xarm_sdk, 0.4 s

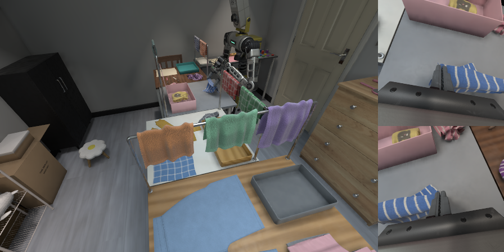R 302 -101 903, 62 -1 -79, -1 -100 0, 2. L 304 101 905, 61 -1 -79, -1 -100 0, 2. Base. Camera 802 1453 1583, -12 -76 -64, -98 21 -6
right.set_servo_cartesian([302.3, -101.2, 902.8, -179.8, -38.0, -0.8])
right.set_gripper_position(14)
left.set_servo_cartesian([303.8, 100.7, 904.5, -180.0, -37.9, -0.7])
left.set_gripper_position(18)
base.move(0.0, 0.0, 0.0)

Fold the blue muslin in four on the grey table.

right.set_servo_cartesian([300.3, -101.6, 901.8, -180.4, -38.1, -0.5])
right.set_gripper_position(22)
left.set_servo_cartesian([300.6, 100.9, 902.5, -180.0, -37.9, -0.7])
left.set_gripper_position(23)
base.move(0.1, 0.0, 0.0)
